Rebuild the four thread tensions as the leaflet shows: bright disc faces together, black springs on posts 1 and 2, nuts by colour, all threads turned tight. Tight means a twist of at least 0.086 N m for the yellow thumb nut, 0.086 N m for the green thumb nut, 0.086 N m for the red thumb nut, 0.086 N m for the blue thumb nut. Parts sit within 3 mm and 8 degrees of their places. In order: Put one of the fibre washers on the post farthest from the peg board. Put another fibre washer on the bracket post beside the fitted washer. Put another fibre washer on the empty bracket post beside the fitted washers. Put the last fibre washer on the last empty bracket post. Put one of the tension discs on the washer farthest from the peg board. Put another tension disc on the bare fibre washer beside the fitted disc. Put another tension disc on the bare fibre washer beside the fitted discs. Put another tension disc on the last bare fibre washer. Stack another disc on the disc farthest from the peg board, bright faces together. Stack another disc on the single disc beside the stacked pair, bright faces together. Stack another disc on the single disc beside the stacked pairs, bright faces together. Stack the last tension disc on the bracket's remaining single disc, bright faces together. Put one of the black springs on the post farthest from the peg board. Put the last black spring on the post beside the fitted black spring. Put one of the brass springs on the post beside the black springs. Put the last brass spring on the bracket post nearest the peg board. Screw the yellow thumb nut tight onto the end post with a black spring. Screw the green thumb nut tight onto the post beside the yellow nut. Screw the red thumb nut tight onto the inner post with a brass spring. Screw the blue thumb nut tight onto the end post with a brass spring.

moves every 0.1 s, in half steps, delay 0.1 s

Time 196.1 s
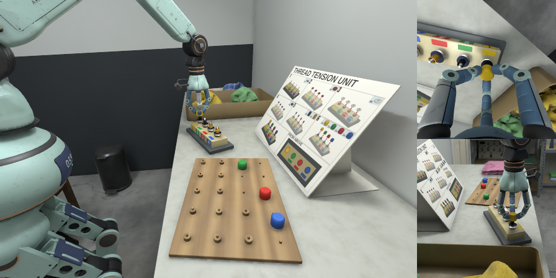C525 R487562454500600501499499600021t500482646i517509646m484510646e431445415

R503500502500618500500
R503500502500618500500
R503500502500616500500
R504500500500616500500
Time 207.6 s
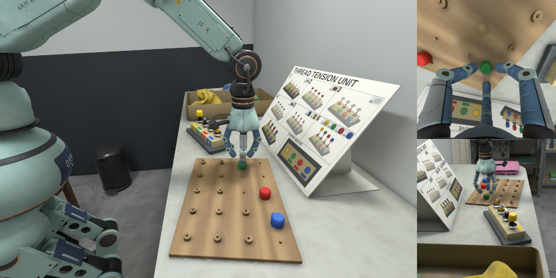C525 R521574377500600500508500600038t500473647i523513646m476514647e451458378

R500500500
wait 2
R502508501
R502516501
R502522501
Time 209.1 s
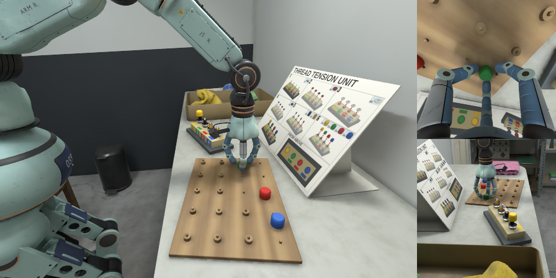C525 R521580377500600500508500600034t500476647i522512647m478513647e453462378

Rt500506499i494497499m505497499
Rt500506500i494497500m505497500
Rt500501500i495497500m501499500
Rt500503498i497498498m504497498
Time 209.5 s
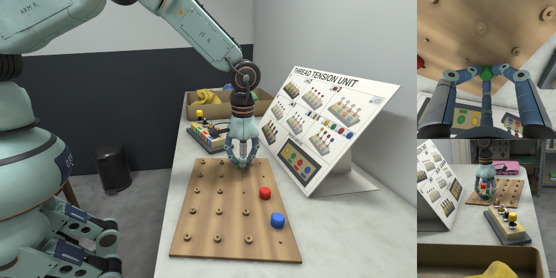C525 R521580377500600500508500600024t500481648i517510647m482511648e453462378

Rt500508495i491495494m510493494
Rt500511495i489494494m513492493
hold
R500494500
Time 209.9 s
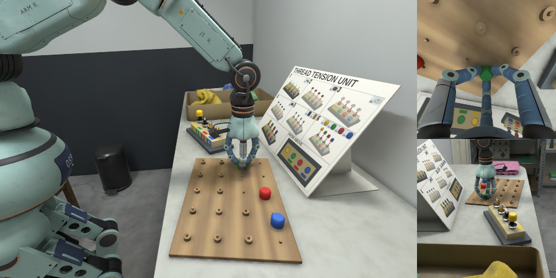C525 R521580377500600500508500600022t500482646i516509646m483510647e453462378

R497482501497500501500
R487474501497492501500
R477472502499478502500
R460470515500462500500
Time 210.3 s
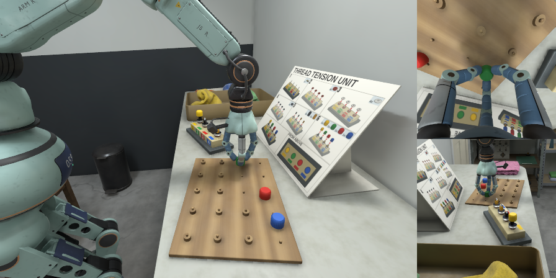C525 R519575377500600499500501600022t500482646i516509646m483510647e451457378

R440466535500444500500
R429462560500434500500
R427462579499432502500t500511496i488493494m514492493
R432462594499430502500t500512495i486492493m515491492
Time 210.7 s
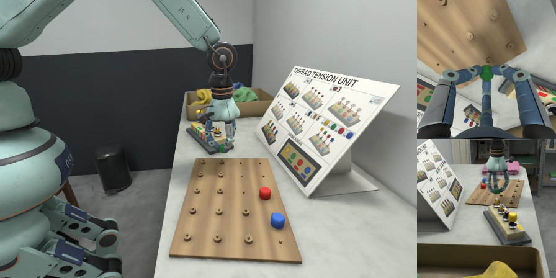C525 R504567389501600499455501589022t500482647i516509646m483510647e442443385

R441464602501430503500t500513494i485491492m517489491
R450468606501432503500
R457470610502432501500
R467470616502432501500
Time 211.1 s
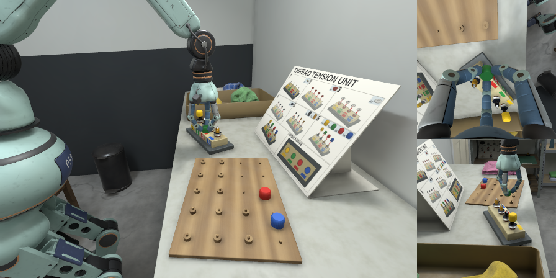C525 R493560412501600499416501555021t500482647i516509646m483510647e433435395

R478474618502430501500
R492482611502432501500
R507494599500432500500
R515504573500438500500
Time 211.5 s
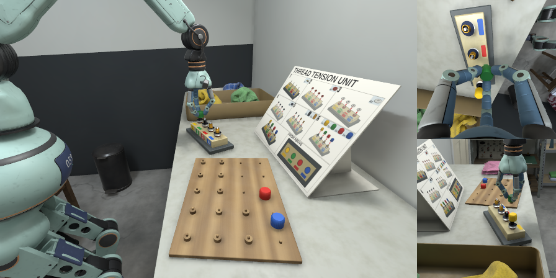C525 R490556434501600500401501512021t500482647i516509646m483510647e430436403

R517512541502452501500
R514514516502472501500
R507508504
R500504500t500509496i490494495m512492494
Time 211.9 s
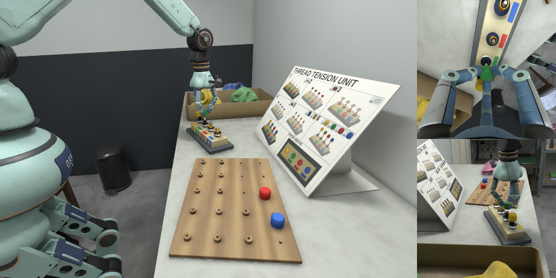C525 R493558442500600500402500481021t500482647i516509646m483510647e432442409

R498502499501500498500
hold
hold
hold
hold
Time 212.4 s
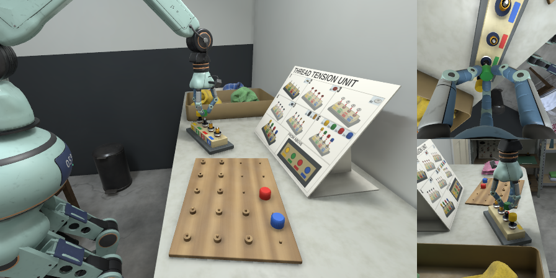C525 R493558442501600500402501481022t500482647i516509646m483510647e432442408

R501500498
R504500498
hold
R500502500
R498508499
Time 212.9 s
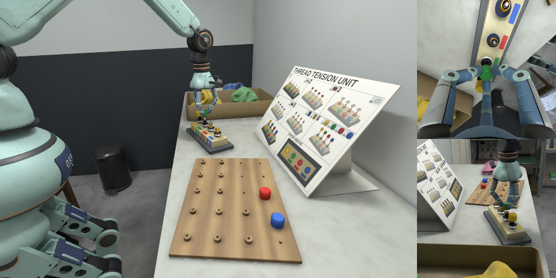C525 R493558442501600500402501481022t500482647i516509646m483510647e433442408

R500512500
R500512500
R499512502500508500500
R497508501500548500500
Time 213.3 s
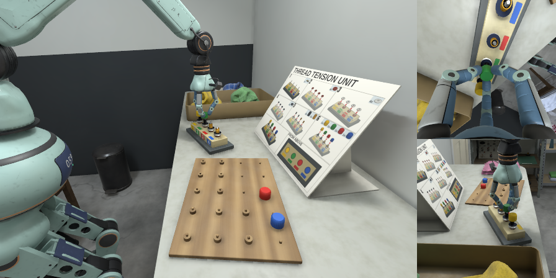C525 R493561442501600500402501482022t500482647i516509646m483510647e433443409

R498502499500592500500
R498502499500612500500t500511495i487494494m513491493
R498502499500616500500t500513494i486493493m514490492
R498502499500616500500t500514494i485492492m516489491
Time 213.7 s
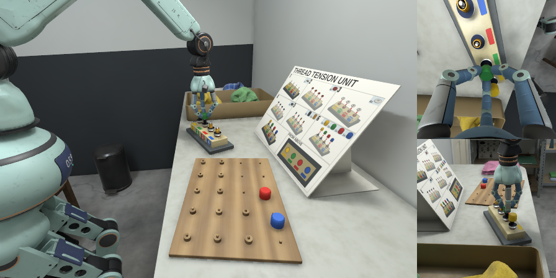C525 R493561442501600500412501548022t500482647i516509646m483510646e433443409

R498502499499614502500
R497502501499616502500
R497502501500618500500
R498502499500614500500
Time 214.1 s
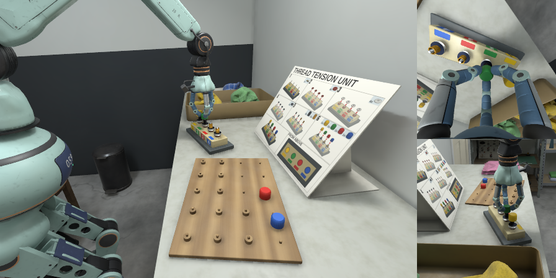C525 R493561442500600499481501598021t500482647i515509646m483510646e433443409

R498502499500614500500
R497502501500616500500
R497502501502616501500
R498502499502614501500
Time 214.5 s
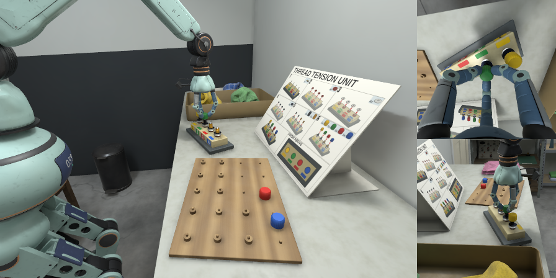C525 R493561442500600499563500578021t500483646i515509646m482510647e433443409

R498502499499616502500
R497502501499616502500
R497502501500616500500
R497502501500618500500
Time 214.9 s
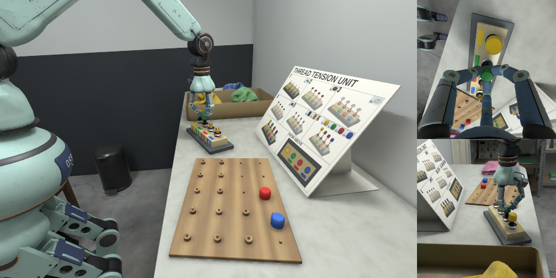C525 R493561442499600500600501501021t500483646i516510646m483511647e434444409

R497502501500616500500
R498502499500616500500
R498502499500616500500
R498502499500616500500
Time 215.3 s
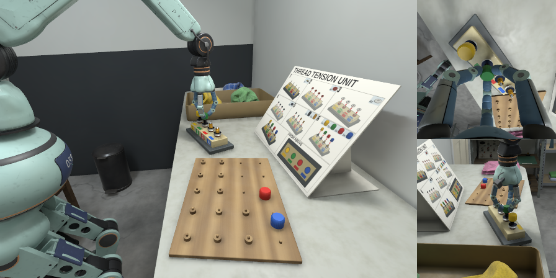C525 R493561442500600500564500423021t500483646i516509646m484511646e434444409

R498502499500614500500
R498502499502614501500i483492491
R498502499502616501500
R497502501500618500500
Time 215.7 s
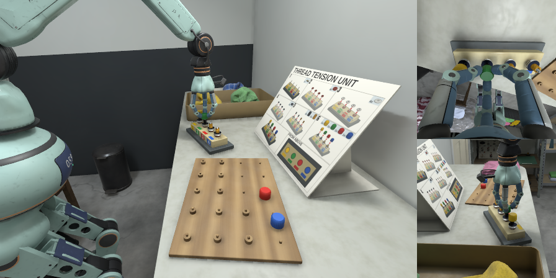C525 R493561442500600501482501402021t500483647i516509646m484511646e434443409

R497502501499606502500
R497502501499566502500
R497502501500522500500
R497502501500504500500
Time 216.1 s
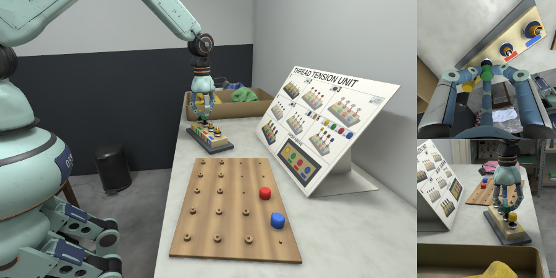C525 R493561442501600501428501431021t500482647i516509646m484511646e434443409

hold
Rt500510495i487494494m511491494
Rt500503498i496498498m504497498
Rt500499500i501501500m499501500
R497502501500498500500t500497500i503502500m497502500
R499502502500490500500t500496500i503502500m496502500
R499500502500450500500
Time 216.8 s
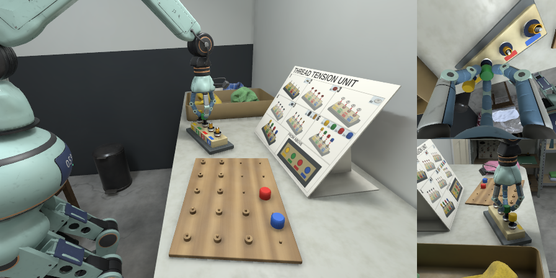C525 R493562442500600500427501431025t500480647i518510646m482511646e434443409

R500500500500406500500m499501500
R500500500500388500500t500499500
R500500500500384500500t500499500i500501500m500499500
R500498500500384500500m500499500
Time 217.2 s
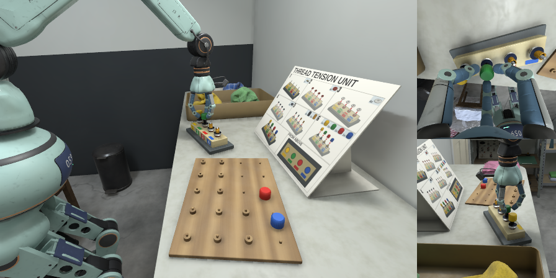C525 R493562442500600500478500402031t500477647i520511646m480513646e434444409

R500498500500382500500
R500500500502384501500i501500500
R500500500502384501500
R502500501500384500500
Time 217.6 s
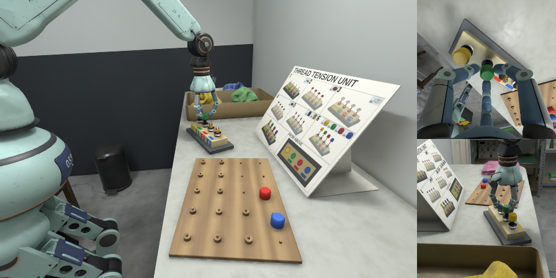C525 R493561442500600500562501422031t500476647i520512646m480512646e434444409

R502500501500382500500
R500500500500382500500
R500500500500382500500
R500500500500382500500
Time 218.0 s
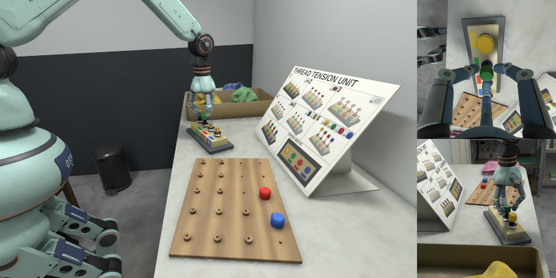C525 R493562442499600500600501499032t500476647i521512646m480512646e434444409

R500500500500382500500
R500500500500386500500
R500500500500384500500
R500500500500384500500
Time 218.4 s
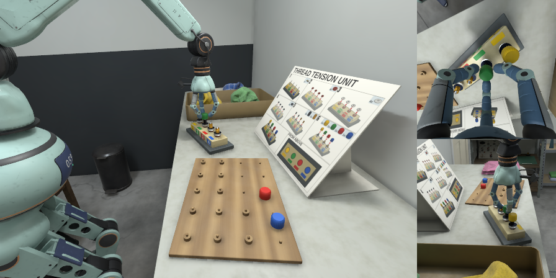C525 R493562442500600499555501583032t500476647i521512646m480512646e434444409

R500500500500382500500
R500500500500384500500
R500500500500382500500
R500500500500384500500
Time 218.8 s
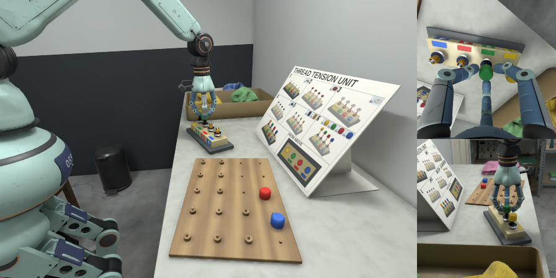C525 R493561442500600500470500595032t500476647i521512646m480512646e434444409

R500500500500382500500
R500500500500384500500
R500500500500382500500
R498500499500384500500
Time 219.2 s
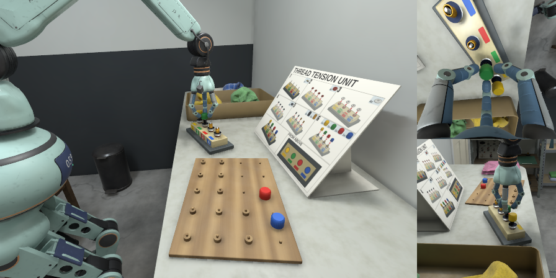C525 R493561442500600500407500536032t500476647i521512646m480512646e434444409

R498500499500392500500
R500498500500434500500
R500500500500476500500
R500500500
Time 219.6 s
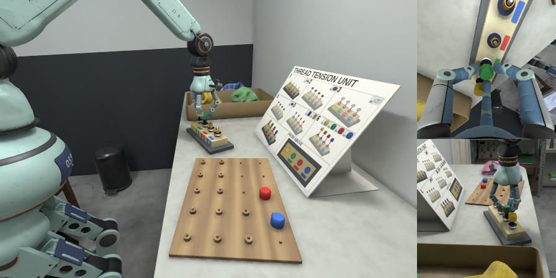C525 R493561442500600500403500475032t500476647i521512646m480512646e434443409

hold
Rt500505500i496498500m504498500
hold
Rt500505500i496498500m504498500
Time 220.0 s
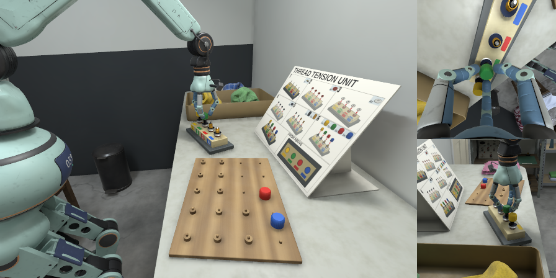C525 R493561442500600500404500474026t500479647i519510647m482511646e434443409

Rt500501500i496498500m504497500
R500500500500502500500i500501500m504497500
Rt500505498i495498498m504498498
R500502500500508500500t500511496i489494495m509495495
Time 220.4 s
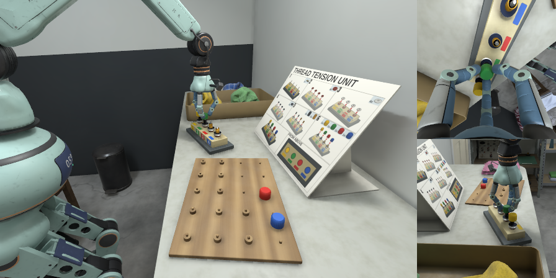C525 R493561442500600500403500475024t500479647i518510647m484509647e434443409

R500502500500548500500t500512495i487493494m511494494
R500500500500592500500i488493494
R500500500500612500500i488493494m511493494
R498500499500616500500t500512495i486492493m513492493
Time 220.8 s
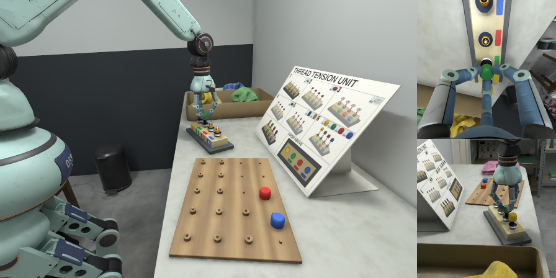C525 R493561442501600500402500521022t500481647i517510646m485510646e434443409

R498500499500616500500t500513494i485491492m514491492
R499500502500618500500t500514493i484490491m515491491
R499500502499616502500
R498500499499618502500
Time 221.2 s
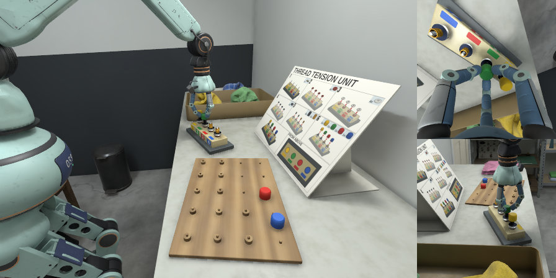C525 R493561442501600500455501589021t500481647i517509646m484509646e434443409

R498500499500618500500
R499500502500618500500
R499500502500616500500
R499500502500616500500
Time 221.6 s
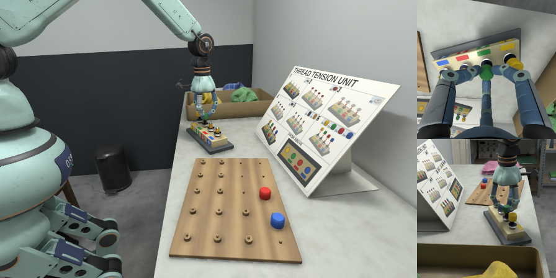C525 R493562442500600499542501591021t500481646i516510646m484509646e434444409

R499500502500616500500
R499500502500618500500
R499500502500618500500
R499500502500618500500
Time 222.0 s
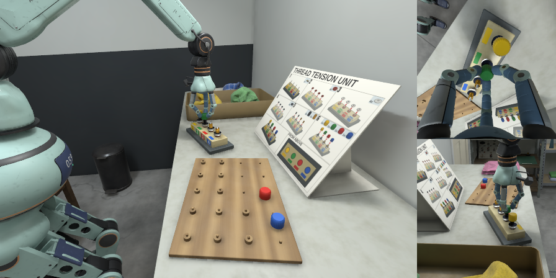C525 R493562442499600500599501515021t500482646i516510646m484510646e434444409

R499500502500618500500
R499500502500616500500
R499500502500616500500
R499500502501616498500
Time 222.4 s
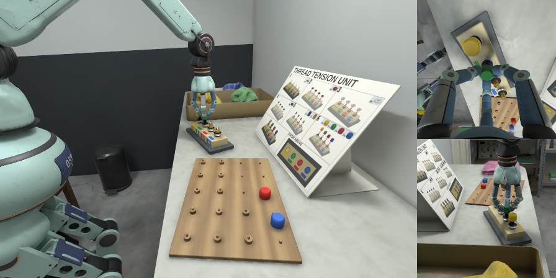C525 R493562442499600500581501441021t500482646i516510646m484510646e434444409

R499500502501618498500
R499500502500616500500
R500500500499618502500
R500500500500618500500
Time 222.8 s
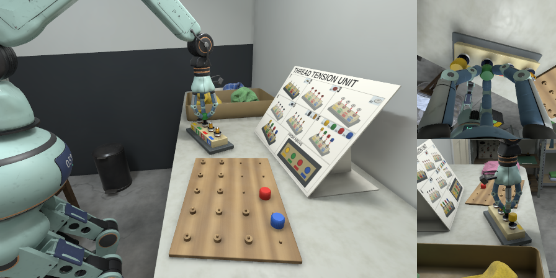C525 R493562442500600501504501400021t500482646i517510646m485510646e434444409

R500500500500616500500
R500500500500610500500
R500500500500566500500
R500500500500524500500
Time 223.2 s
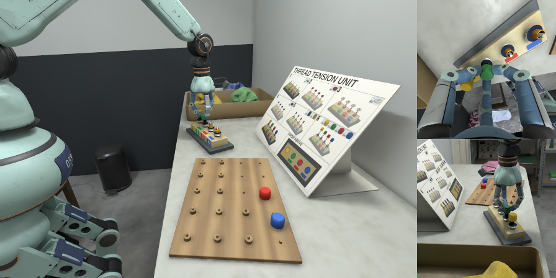C525 R493562442500600501430501428021t500482646i517510646m485510646e434444409

hold
hold
Rt500510496i488492494m512493494
R500500500500498500500t500503499i496497498m504498498
Rt500499500i501500500m499501500
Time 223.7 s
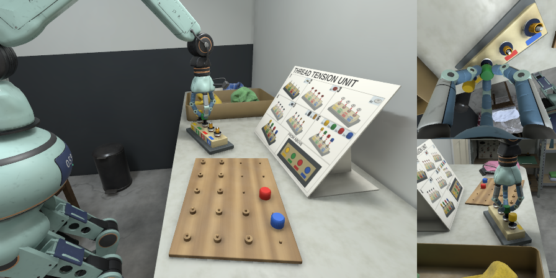C525 R493562442500600500427501431022t500481647i517510646m484510646e434444409

R500500500500490500500t500497500i503502500m497502500
R500500500500450500500t500497500
R500500500500408500500m498501500
R500500500500388500500t500498500
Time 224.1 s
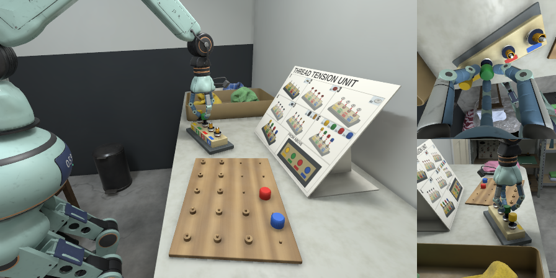C525 R493562442500600500457501410029t500478647i520511646m481511646e434444409

R500500500500384500500i501500500m498500500
R500500500500384500500
R500500500500386500500
R500500500500384500500
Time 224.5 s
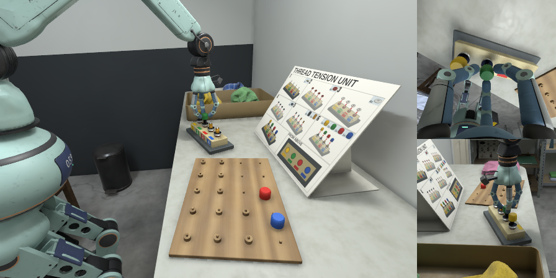C525 R493562442500600500532500405031t500477647i520511646m480511646e434444409

R500500500502380501500
R500500500502384501500
R501500498500384500500
R500500500500382500500
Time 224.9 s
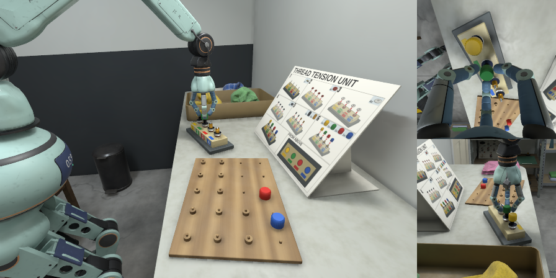C525 R493562442499600500594501465031t500476647i520511646m480511646e434444409

R500500500500382500500
R500500500500384500500
R500500500500384500500
R500500500500382500500
